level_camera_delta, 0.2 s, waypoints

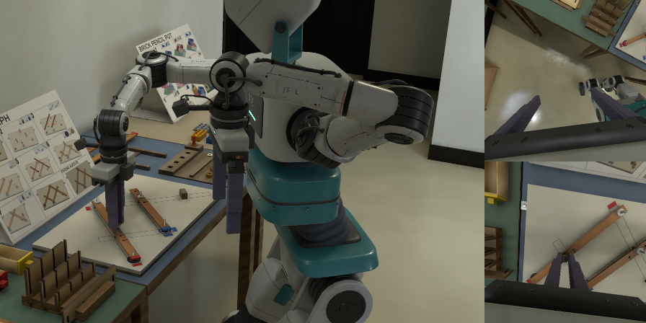R -282 879 1680, 0 100 1, 37 -1 93, 17. L -8 622 1247, 0 100 0, -21 0 98, 128. Base. Camera 942, 1 39 92, 100 -4 0

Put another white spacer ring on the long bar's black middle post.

R500504500500500500483 L500500500 B500500500
